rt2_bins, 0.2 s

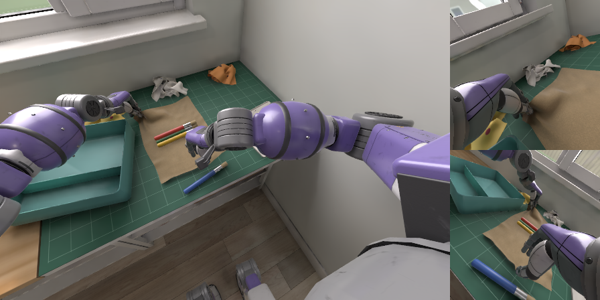R 425 -64 59, -2 8 -100, 94 34 1, 32, tips 15 23 125, 21 70 125, 4 71 126, -12 71 121. L 717 87 35, 14 -23 -96, -93 30 -21, 0, tips 20 -42 126, 22 -54 127, 6 -41 122, -13 -47 122. Base. Head -23 56. Camera 152 -28 499, 51 -22 -83, -40 -92 0

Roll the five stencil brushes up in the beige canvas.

0 110 125 121 128 128 128 171 128 128 128 128 128 128 128 128 128 128 128 128 128 128 128 128 128 128 255 128 128 128 128 128 128 128 128 128 128 128 128 128 128 128 128 128
